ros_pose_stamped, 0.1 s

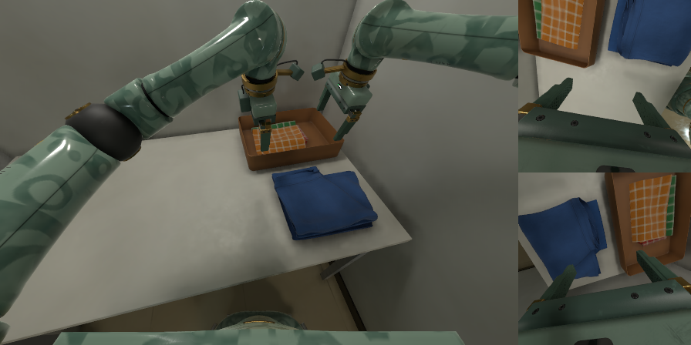R 586 -201 281, 19 8 -98, 96 21 20, 110. L 541 -2 283, 21 -1 -98, -96 -20 -21, 110. Base. Head 0 49. Camera 151 0 553, 66 0 -75, 0 -100 0
right_pose: {position: {x: 0.5864, y: -0.2011, z: 0.2807}, orientation: {x: 0.620, y: 0.778, z: 0.090, w: 0.050}}
right_gripper: {position: 0.1099}
left_pose: {position: {x: 0.5414, y: -0.0025, z: 0.2834}, orientation: {x: -0.770, y: 0.629, z: -0.085, w: 0.066}}
left_gripper: {position: 0.1097}
base: {forward: 0.0000, left: 0.0000, turn_left: 0.000}
head: {pan: -0.001, tilt: 0.850}

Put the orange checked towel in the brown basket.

finished: true
